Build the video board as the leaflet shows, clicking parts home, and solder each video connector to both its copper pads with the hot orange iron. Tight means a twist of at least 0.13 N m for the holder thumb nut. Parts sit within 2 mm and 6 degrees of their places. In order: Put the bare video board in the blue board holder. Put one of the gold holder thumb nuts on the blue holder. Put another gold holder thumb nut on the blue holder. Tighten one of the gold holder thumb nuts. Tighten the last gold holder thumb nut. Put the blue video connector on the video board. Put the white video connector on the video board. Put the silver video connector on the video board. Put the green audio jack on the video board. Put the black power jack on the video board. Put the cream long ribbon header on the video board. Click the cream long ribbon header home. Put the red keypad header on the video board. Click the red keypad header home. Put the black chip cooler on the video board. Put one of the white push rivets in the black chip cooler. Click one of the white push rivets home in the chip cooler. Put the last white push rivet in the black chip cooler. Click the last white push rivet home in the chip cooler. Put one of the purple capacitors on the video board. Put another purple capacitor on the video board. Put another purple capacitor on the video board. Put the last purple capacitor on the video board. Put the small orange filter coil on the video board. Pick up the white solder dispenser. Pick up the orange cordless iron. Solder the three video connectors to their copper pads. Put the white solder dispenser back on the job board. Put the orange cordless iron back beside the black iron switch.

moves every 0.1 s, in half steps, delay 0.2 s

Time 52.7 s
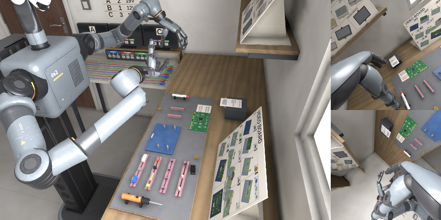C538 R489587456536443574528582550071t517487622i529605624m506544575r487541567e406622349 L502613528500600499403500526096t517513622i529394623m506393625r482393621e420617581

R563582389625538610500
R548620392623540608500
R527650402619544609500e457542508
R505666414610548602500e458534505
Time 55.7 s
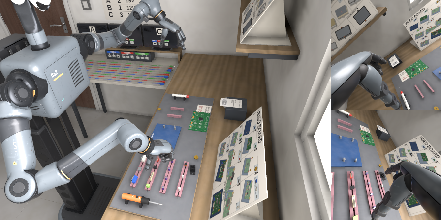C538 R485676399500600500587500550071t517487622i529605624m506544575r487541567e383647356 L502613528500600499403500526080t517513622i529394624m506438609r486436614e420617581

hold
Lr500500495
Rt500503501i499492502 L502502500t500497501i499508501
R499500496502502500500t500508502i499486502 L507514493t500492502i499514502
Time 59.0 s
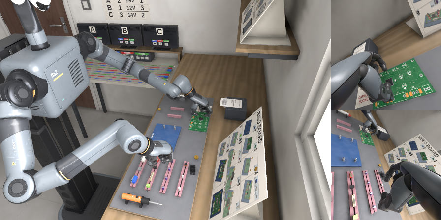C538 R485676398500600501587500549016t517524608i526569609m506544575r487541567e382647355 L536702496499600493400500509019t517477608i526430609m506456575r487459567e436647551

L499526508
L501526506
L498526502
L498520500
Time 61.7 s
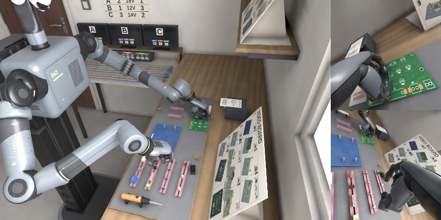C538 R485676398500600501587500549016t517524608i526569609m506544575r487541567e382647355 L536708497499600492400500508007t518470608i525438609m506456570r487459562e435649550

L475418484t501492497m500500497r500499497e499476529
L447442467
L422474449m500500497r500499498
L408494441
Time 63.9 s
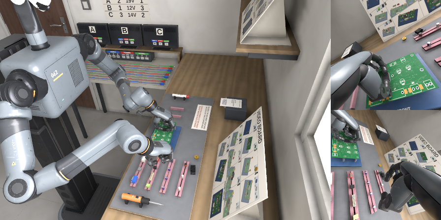C538 R485676398500600501587500549016t517524608i526569609m506544575r487541567e382647355 L486698465499600492400500508007t518470608i525438609m506456564r487458557e418658551

L501510504496500501500
L500508500
L500506498
L500506500
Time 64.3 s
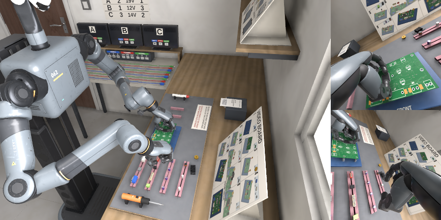C538 R485676398500600501587500549016t517524608i526569609m506544575r487541567e382647355 L487700466497599488400498510007t518470608i525438609m506456564r487458557e417657552

L498508500
L498508500
L500508500
L500510500
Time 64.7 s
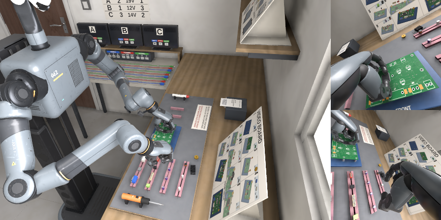C538 R485676398500600501587500549016t517524608i526569609m506544575r487541567e382647355 L486702466497599488400499509007t518470608i525438609m506456564r487458557e416658552

hold
hold
R512504510500506500500 Lt501494497i500506497m500499499r500499500
R526512520500510500500 L500500500t500498499i500502499m500500499r500499500
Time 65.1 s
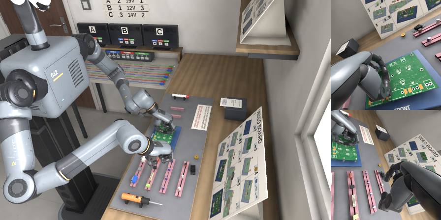C538 R485676398500600501587500549016t517524608i526569609m506544575r487541567e382647355 L486703466498599488400499509007t517470608i525438609m506456564r487458557e416658552

R547522536500518500500 L500488502t500501500i500499500m500501500r500501500
R564530550500526498500 L499470506500502500500t500502500m500501501r500501500
R576534562500528498500 L497456531502506500500t500503500i500498500e504474534
R579536565500530498500 L494452558504512499500t500507501i501493500m500500504r500501504
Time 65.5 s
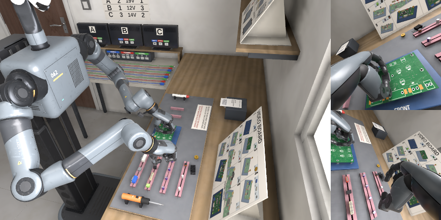C538 R490678402500600501591500542016t517524608i526569609m506544575r487541567e387650359 L486703466497599488400499509007t517470608i525438609m506456564r486457557e416658552

R581536565498532498500 L488470581504518499500t500505500m500500506r500501505
R578536563498532498500 L485490598506522497500i500496500m500500506r500502506
R574534560500532498500 L484498604508524497500m500500506r500501506
R566536553500532498500 L486500602508524497500e462398580
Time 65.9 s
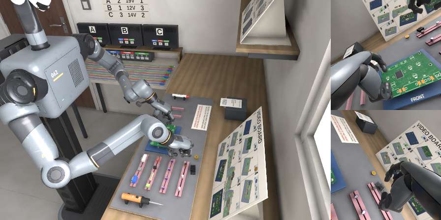C538 R507686415500600501598500521016t517524608i526569609m506544575r487541567e402653374 L485694477497599490402499518016t517476608i526432609m506456568r487459560e414650563

R550544540500522498500e542488555 L486500602506524497500m500500503e464388571
R533550525500510498500e529484523 L486500602506524497500e466384557
R516546509e514492508 L485502598508524499500
R504536501e503500506 L486506590508524499500r500500501
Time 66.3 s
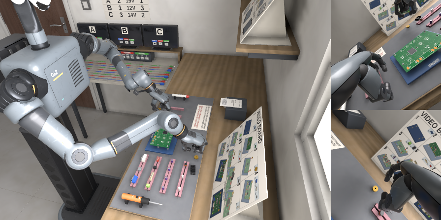C538 R521694427499600500600501501016t517524608i526569609m506544575r487541567e414651389 L482694500499600495406500535016t517476608i526431609m506457574r487460566e405628581

R500524500 L488520569504518499500
L492536548502508500500
L496540525502502500500
L499536508
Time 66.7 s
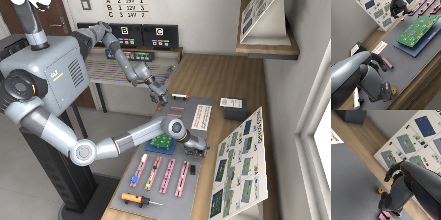C538 R523702428500600500600500499016t517524608i526569609m506544575r487541567e416650391 L479696519500600499413500550016t517476608i526431609m506457574r487460567e400608587

R500500500 L500520502
L498506500
hold
hold
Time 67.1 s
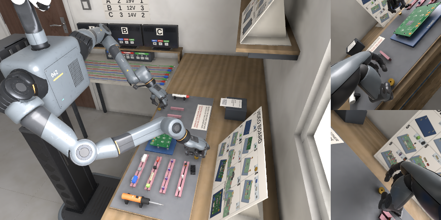C538 R523702428500600500600500499016t517524608i526569609m506544575r487541567e416651391 L478703522500600500414500551016t517476608i526431609m506456574r487460567e399612587

R500508498 L498510502
R500518498e503496493 L497520505
R500524498e504492491 L497524505
R499522496e505494495 L497526505
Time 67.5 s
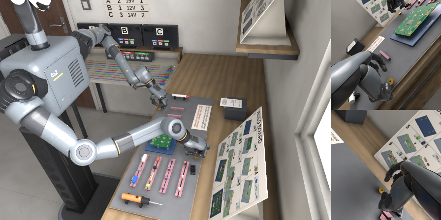C538 R523703428500600500600500499016t517524608i526569609m506544575r487541567e416651391 L478704523500600500414500551016t517476608i526431609m506457574r487460567e398612587

R500520498e502498500 L498524500
R500516498t500503500i500497500 L500520498t500497500i500503500
R500510500t500505500i500495500 Lt500495500i500505500
Ri500495500 Li500505500
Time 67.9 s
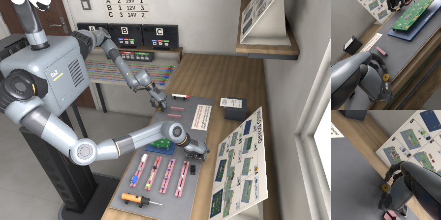C538 R523708428500600500600500499016t517524608i526569609m506544575r487541567e417649390 L477709523500600500414500551016t517476608i526431609m506457574r487460567e397617586

Ri500495500 L498504500500500500500i500505500
Ri500495500 Li500505500
Rt500502500i500495500 L498502502t500499500i500505500
Rt500499499i500499499 Lt500498500i500505500
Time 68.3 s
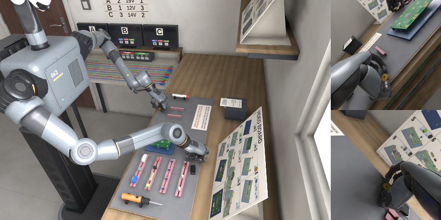C538 R523709428500600500600500499009t517528608i525563609m506544575r487541567e417650390 L478710523500600500414500551010t517472608i526436609m506457574r487460567e397618585

Rt500501498i500498498m500500498r500500498 Lt500497500i500503500
Rt501504498i500496497m500500497r500500497 Lt500500499i500501499
Rt501505498m500500497r500500497 Lt501498499i500503498m500500498r500499498
Rt501506498i500494498m500500497r500500497 Lt501496498i500505497m500500497r500500497
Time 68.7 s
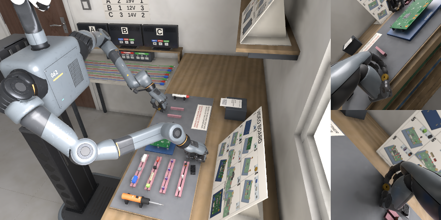C538 R523709428500600500600500499008t517528608i525561609m506544575r487541567e417650390 L478710523500600500414500551007t517471608i525439609m506457574r487460567e397618585

Rm500500497r500500497 Lm500500497r500500497
R500498500m500500497r500500497 Lt500495498i499506498m500500497r500500497
R500488500m500500497r500500497 L500490500m500500497r500500497
R500472500m500500497 L500474502t501495499m500500497r500500497
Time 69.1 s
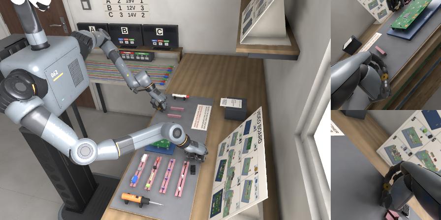C538 R523709428500600500600500499006t517529607i525560609m506544570r487541562e417650390 L478710523500600500414500551006t518470607i525440608m506456572r487460564e397618585

R494446501m500500497r500501497 L500454500m500500497r500500497
R489430504500498500500 L501440496
R483444507500480500500m500500497 L507442481500494500500m500500497r500499497
R477468508500458500500m500501498r500501499 L516454465500486500500
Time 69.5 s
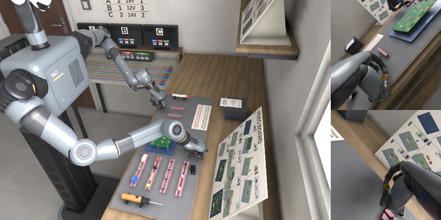C538 R523705428500600500600500499006t517530607i525560609m506544567r487541559e417649388 L478707524500600500414500551005t517470607i525441609m506456568r487460561e397613587

R477486506500444500500 L524472451500478500500
R477494506500436502500 L528488442500474500500t501494498m500499498r500499499
R475498509500432502500 L529496438500472500500
R472500511500434502500 L528500438500472500500
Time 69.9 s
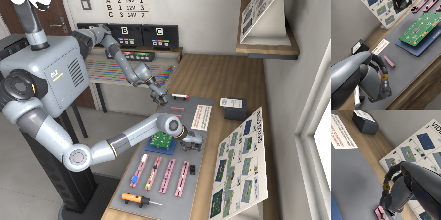C538 R518695430501600500597499525006t517530607i525560609m506545564r486542557e415648381 L481696517500600500409500542005t517470607i525441609m506456565r487459558e399614586

R468500512500434500500 L527500436500472500500
R465500510502434502500 L529498436500472498500
R467500508502434502500 L529498438500472498500
R467498510502434502500 L527500436500474500500
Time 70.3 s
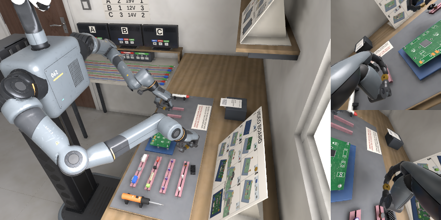C538 R512694432501600499573500568006t517530607i525560609m506545564r486543557e416642374 L487695503500600500403500522005t516470607i525441609m506455564r487458557e406634578

R467498510500434502500 L527500436500474500500
R468500512500432502500 L528500438500472500500e548548428
R468500512500434502500 L526504442500472500500e544540429
R468500512500434502500 L523508447500474500500e536534430
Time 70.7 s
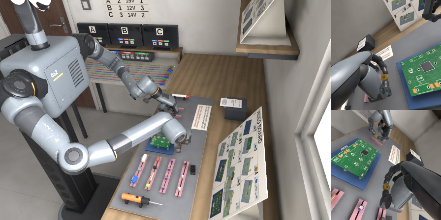C538 R506694434501600500538500592006t517530607i525560609m506545564r486543557e419637372 L493695491500600500400500505005t516470607i525441609m506455564r487458557e415649564

R468500514500434502500 L515516461500482500500e524524451
R471498517500434502500 L510520476
R475500517500434502500 L504514491
R479500518500434502500 L500506500
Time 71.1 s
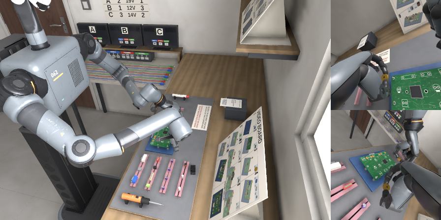C538 R499694436501600500490500599006t517530607i525560609m506545564r486543557e425634378 L498697479500600500401500485005t516470607i525441609m506455564r487458557e423656550

R481504520500440502500
R481506520498450500500
R483516517498470500500 L500500498
R487522517
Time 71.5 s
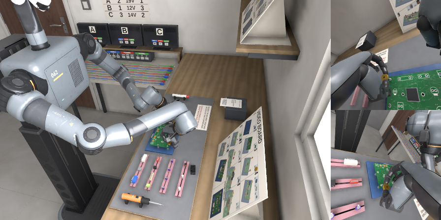C538 R493695440500600501440499580006t517530607i525560609m506545564r486543557e431630388 L499699478500600500401500483005t516470607i525441609m506455564r487458557e423657549

R492516510
R497504505500500500500
hold
hold
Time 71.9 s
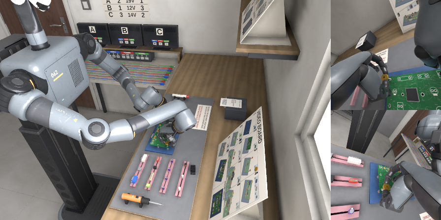C538 R490698444500600500430500572006t517530607i525560609m506545564r486543557e432631393 L499699478500600500401500483005t516470607i525441609m506455564r487458557e424657548

R500504500t500505499i499494497m500500499 L500504500
R500508502 L502508498
R500510502 L502508498
R500508502 L502508498
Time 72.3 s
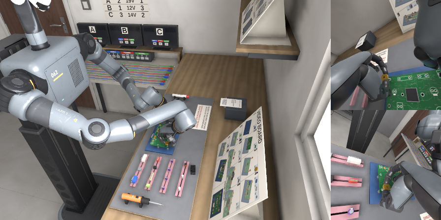C538 R490699444500600500430500572006t517530607i525560609m506545563r486543557e432631393 L499700478500600500401500483005t516470607i525441609m506455564r487458557e423657548

R500506500 L500508498
R500506500 L500508500
R500510500 L500508500
R500510500 L500510500
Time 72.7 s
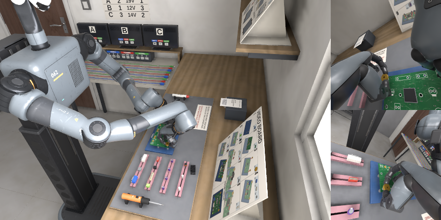C538 R490701444500600500430500572006t516529607i525559608m506545563r486543557e432631394 L499702477500600500401500483005t516470607i525441609m506455564r487458557e423657548

Lt503494498r500499499
hold
hold
R500498500500516500500 L500498502500516500500
R502496500500536500500e484510456 L502496502500536500500
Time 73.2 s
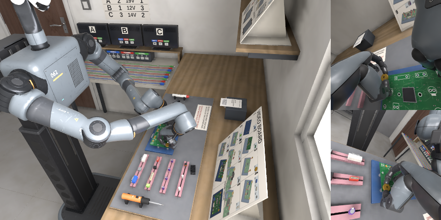C538 R490702444500600500430500572006t516529607i525559608m506545563r486543557e432632395 L499703477500600500401500483005t517470607i525441608m506455564r486457556e423658548

R502496498500558500500 L502496498500558500500
R502498498500574498500 L502496498500576500500
R502498498500584498500t503505498 L502496498500586500500e525430562
R501498496502584500500 L501496496498586500500
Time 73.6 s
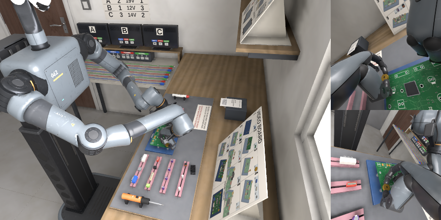C538 R490702444500600500450500587006t516529608i525559609m506545563r486543557e429634387 L499703477500600501400500508006t518470607i525441609m506455564r486457556e424653554

R501498496502570500500 L501498496498572500500
R502498498502552500500 L504496497498552500500
R502498498502528500500t501505498 L504496499498528500500t500494498
hold
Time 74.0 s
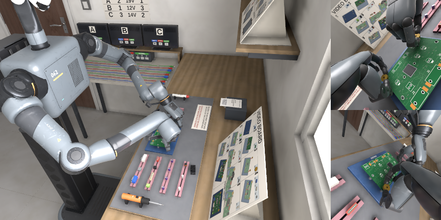C538 R490702443500600500501500600006t517530608i525559609m506545563r486543557e417641374 L499703477500600501418500558005t519470607i525442608m506455564r486457556e430639564

hold
R502500498498518500500 L504498499500518500500
R502500498498538500500 L502498500500540500500
R501500496500558500500 L502500498500560500500
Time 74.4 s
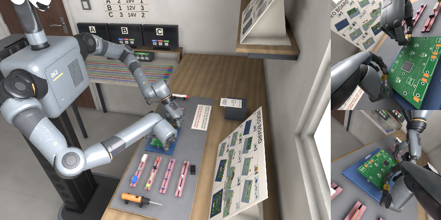C538 R490701443500600501519499598006t518530607i525559609m506545563r486543557e414642372 L499703477500600500430500571005t519470608i525442608m506455564r486457556e432636566

R501500496500572500500 L502500498500574502500
R501498496500578500500 L502498498500580502500t500493498i500505499
R499500496500580498500 L501498496500582500500t499493498
R499500496500576498500 L501498494498578500500
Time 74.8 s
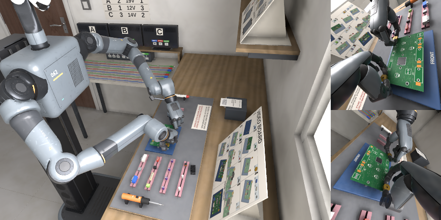C538 R490702443500600500555500583006t518530607i525560609m506545563r486543557e407647370 L499703477500600500463500593004t519469607i525443608m506455564r486457556e441625566

R499498496500564498500 L501496494498564502500
R499498496500546498500 L501496494498546502500
R499498496500522500500 L501498492500524502500
R499498496500506500500 L501498492
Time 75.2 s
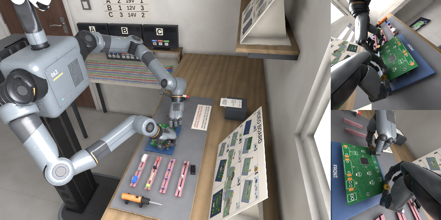C538 R490701443500600500590500543006t517530607i525560609m506545563r486543557e397657376 L499703477501600500516500599004t518469608i525443609m506455564r486457556e449622559

L501498492500502500500
hold
hold
R499500496500518500500 L503498493500518500500
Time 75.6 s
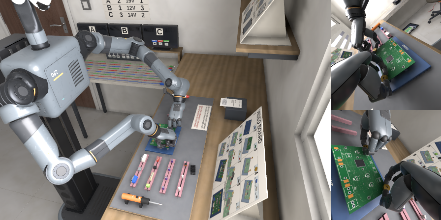C538 R490701443500600500594500533006t518530607i525560609m506545563r486543557e396659379 L499703477500600500527500596004t518470608i525443609m506455564r486457556e450623557

R499500496500538500500 L503498495500540500500
R499500494500562500500 L503498495500564500500
R497500494498580500500e492526570 L501498496502582500500
R497500496498592500500t500504499i499493496e518508558 L501498494502592500500
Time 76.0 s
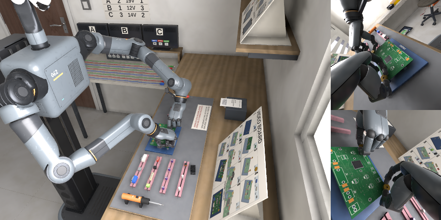C538 R490701443500600500598500519006t518530607i525560609m506545563r486543557e394661382 L499703477500600499540500592004t518470608i525443609m506455564r486457556e452624554

R495500497500592500500e548486532 L499498494500594502500
R495500497500578498500e551482523 L499496492500578502500
R495500497498556500500 L499496492502558500500
R496498499498530500500 L497496492502532500500
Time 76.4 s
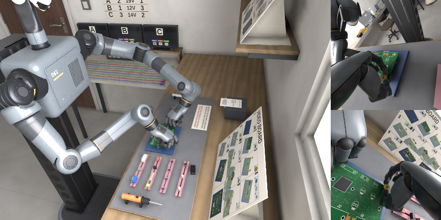C538 R490702442500600501590500457006t517530607i525560609m506545563r486543557e398663394 L499703478500600499587500550004t517469608i525443609m506455564r486457556e460625540

hold
hold
hold
R497498496500496502500t501502499i500497498 L498496490t500497499i500502499
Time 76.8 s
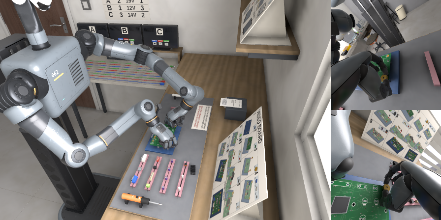C538 R490702442501600500576499434006t517530608i525559609m506545563r486543557e402662399 L499703478500600500597501526004t517469608i525443609m506455564r486457556e462625534

R499498496t500501500i500499500 L500496488500498500500t500499500i500501500
R499498496500494500500t500499500i500501500 L500496488500496500500t500501500i500499500
R499498496500490500500t500499500i500502500 L500496490500492498500t500502500i500499500
R499498496502474500500t500498499i500502499 L501494492500476498500t499502499i500498499
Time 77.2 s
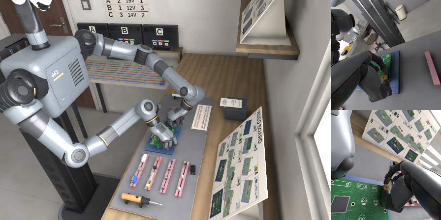C538 R490701442500600499576500435007t517529608i525560609m506545563r486543557e402662398 L499703478499600500596501526005t518470608i525442609m506455564r486457556e462625533

R500498498502452500500t499497500i500503500 L503496493500454500500t499503500i500498499
R502500500500424502500t499496500i500503500e490484423 L504498497500424500500t500506501i501493499m500501504r500502504e478498559
R505500503500400502500t500498500i500504500m500499502r500499502 L502500502500400500500t500504500i501492499m500501507r500503506
R503500506502386502500t501500500m500500506r500499505e502454398 L503498506500388500500t500500499i500495500m500501507r500502508
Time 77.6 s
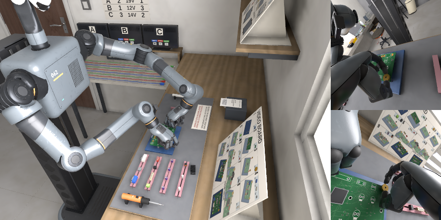C538 R490701441501600500587499451011t517526608i525562609m506545563r486543557e400662392 L499702476500600500590500544009t517473608i525439609m506455564r486457556e461625537

R501498506502386500500m500501507r500498506 L503498506500386500500i500499500m500500506
R502496502502398500500t500501500m500500506r500499506 L503500504498398498500t500498500m500500504r500500504e453478576
R502498502504410501500m500500505r500499505 L500500502498412498500i500501500m500500503
R502498502504418501500m500499504 L498502502498418498500t500499500
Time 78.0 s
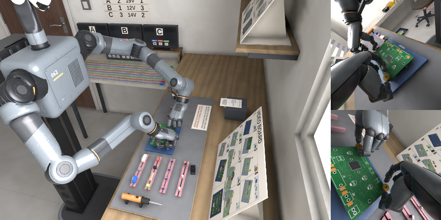C538 R491701442500600499596500528014t517525608i526566609m506545568r487541561e402653373 L500702477500600501532499595015t517475607i526432609m506457571r487460564e452624555

R502498502502420502500t500501500 L498500500498418498500r500500501e452520537
R500498502502422502500m500500502 L498498500498422498500
R500498502500420502500m500500501 L496500503500420498500e439566513
R500498502500412502500 L498500500500412498500
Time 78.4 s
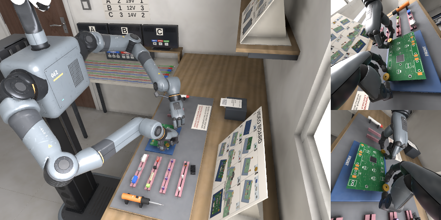C538 R491701443500600499567500575013t517525608i526566609m506544573r487540566e411638364 L500702478499600501477499597013t517474608i526433609m506457574r487460566e443622565

R499496504502404502500 L500500502500404498500
R497496507502396502500 L501500504499394496500
R497498507502388502500 L499502504502386498500
R497500507503400504500 L496502503502398498500
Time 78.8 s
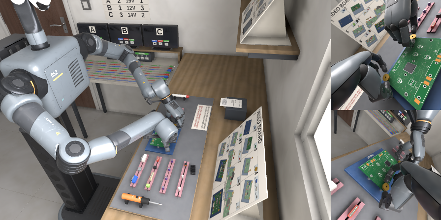C538 R491701443501600499502501600013t517526608i526566609m506544575r487540566e423630370 L500702477499600500419499559013t517474607i526433609m506457574r487460567e430638565

R497500505500424502500t500501500i500499500 L496502501502422498500i500501500e490552435
R496500503500454502500t500505500i499495500 L498500500502454498500t500496500i500505500
hold
R498498502498500500500i499495500 L498500498502500500500t500496500i500505500
